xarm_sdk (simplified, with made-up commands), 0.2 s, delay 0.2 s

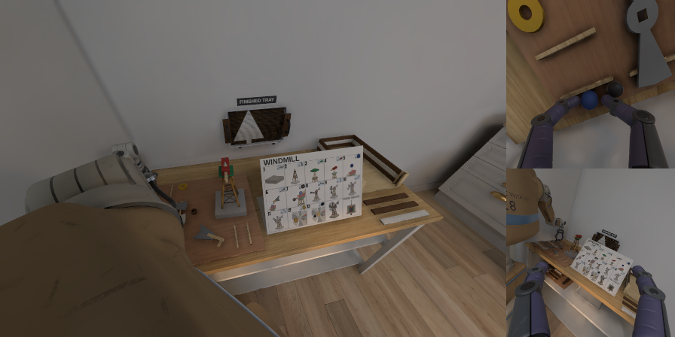R 382 -259 368, 5 100 -7, 95 -2 30, 126, tips 0 -74 146, 0 74 147. L 67 772 30, 0 0 -100, -78 -63 0, 32, tips 0 25 146, 0 -24 147. Base. Head 48 41. Camera 75 64 634, 50 56 -66, 74 -67 0
right.set_servo_cartesian([382.1, -258.7, 367.7, 103.4, -72.3, 164.4])
right.set_gripper_position(850)
right.move_thumb(0.0, -74.4, 146.1)
right.move_index(0.0, 73.6, 146.7)
left.set_servo_cartesian([66.7, 772.3, 30.3, -179.9, 0.1, -50.9])
left.set_gripper_position(215)
left.move_thumb(0.0, 24.7, 146.0)
left.move_index(0.0, -23.7, 146.7)
base.move(0.0, 0.0, 0.0)
head.move(48.0, 40.9)

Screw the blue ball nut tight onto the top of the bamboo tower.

right.set_servo_cartesian([382.1, -258.8, 367.7, 103.1, -72.4, 164.8])
left.set_servo_cartesian([69.0, 773.0, 29.7, -179.9, 0.1, -50.9])
left.set_gripper_position(53)
left.move_thumb(0.0, 16.6, 144.7)
left.move_index(0.0, -13.8, 144.9)
